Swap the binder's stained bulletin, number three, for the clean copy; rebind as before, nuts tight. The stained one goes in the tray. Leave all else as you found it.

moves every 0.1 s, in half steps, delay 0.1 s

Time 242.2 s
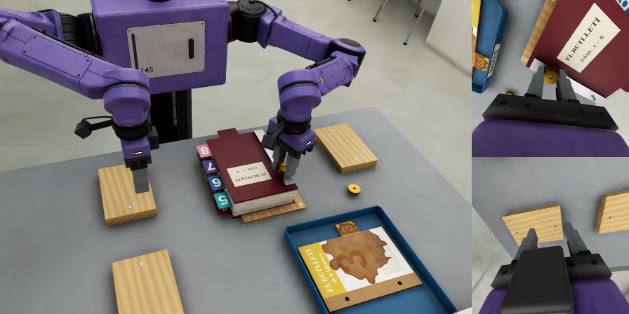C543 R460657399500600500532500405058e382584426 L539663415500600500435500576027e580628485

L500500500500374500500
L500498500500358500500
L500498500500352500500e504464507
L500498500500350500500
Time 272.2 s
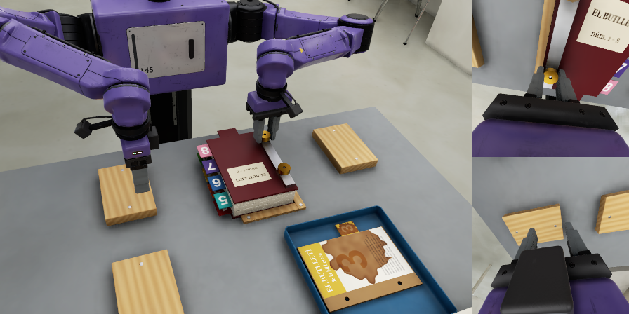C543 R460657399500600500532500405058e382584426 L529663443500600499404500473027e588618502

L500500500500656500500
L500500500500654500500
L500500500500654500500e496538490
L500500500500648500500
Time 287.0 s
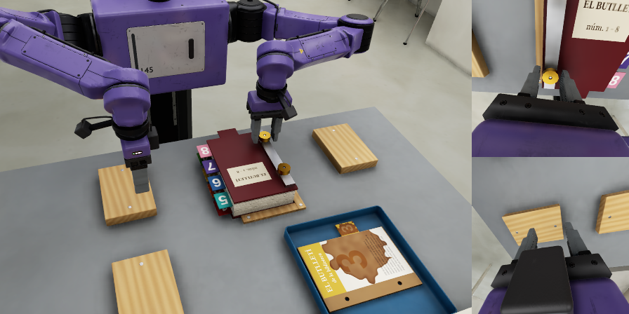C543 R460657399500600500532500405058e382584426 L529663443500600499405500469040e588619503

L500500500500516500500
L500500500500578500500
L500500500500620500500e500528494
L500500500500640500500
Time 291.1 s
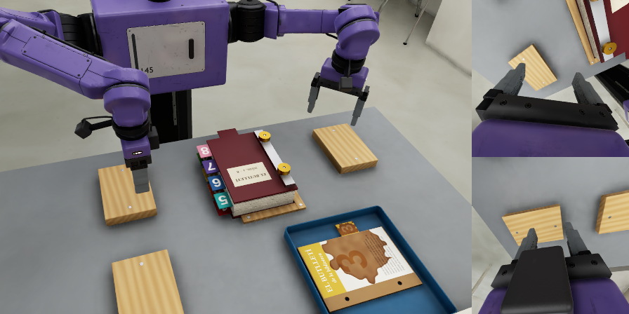C543 R460657399500600500532500405058e382585426 L569642442499600500408499539094e591617517

hold
L506498500499498499500
hold
hold
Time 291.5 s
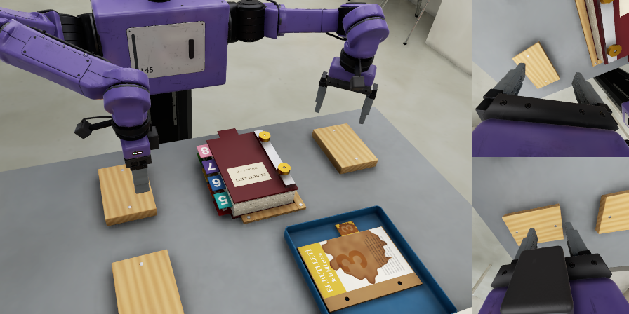C543 R460657399500600500532500405058e382585426 L572641442500600500406500535094e591616518

hold
hold
hold
hold
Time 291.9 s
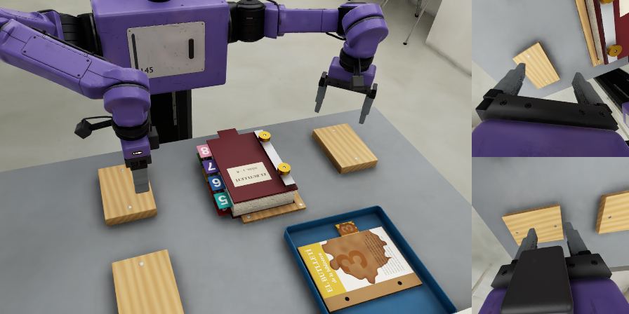C543 R460657399500600500532500405058e382585426 L572641442500600500406500535094e591616518

hold
hold
hold
hold
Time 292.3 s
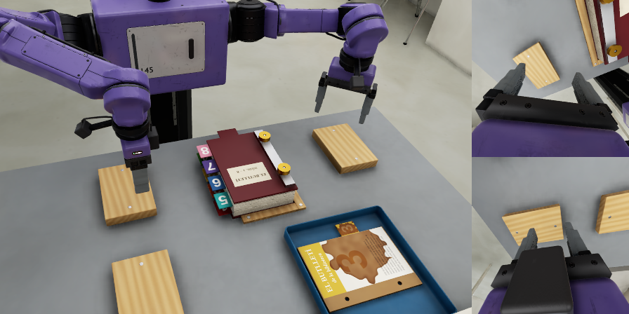C543 R460657399500600500532500405058e382585426 L572641442500600500406500535094e591616518

done
